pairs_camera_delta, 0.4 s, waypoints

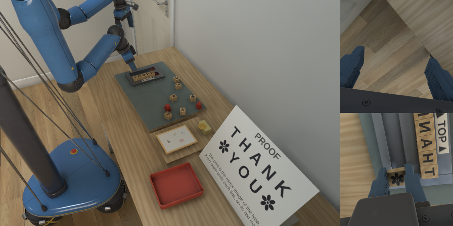R -196 -245 1309, 22 51 83, 44 71 -55, 27. L -252 -484 1435, 9 69 72, -44 67 -59, 94. Camera 817, 0 -72 -70

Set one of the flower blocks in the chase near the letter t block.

R: position x=-2 y=+12 z=+12 rotation rx=+0.5 ry=+1.0 rz=-0.4 grip=-27 | L: position x=+0 y=+0 z=+0
